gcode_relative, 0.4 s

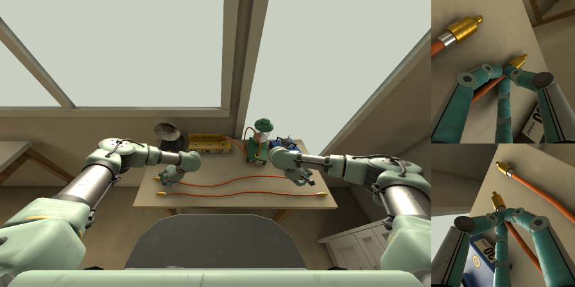R 438 -424 895, -2 -71 -71, 2 71 -71, 1, tips 0 -7 145, 9 3 147, -9 3 147. L 467 268 837, 1 71 -71, 0 71 71, 6, tips 0 11 147, 10 -4 148, -11 -4 147. Base. Head 0 48. Camera 105 -2 1523, 67 0 -75, 0 -100 0

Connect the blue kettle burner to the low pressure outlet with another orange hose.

T1 G91 G1 X0.0 Y0.0 Z0.0 A0.0 B0.0 C0.0 S8.9
T2 G91 G1 X0.1 Y-3.1 Z31.3 A0.0 B0.0 C0.0 S0.0
T2 M100 (thumb) 0.0 -0.9 -0.9
T2 M100 (index) -1.2 0.5 -0.8
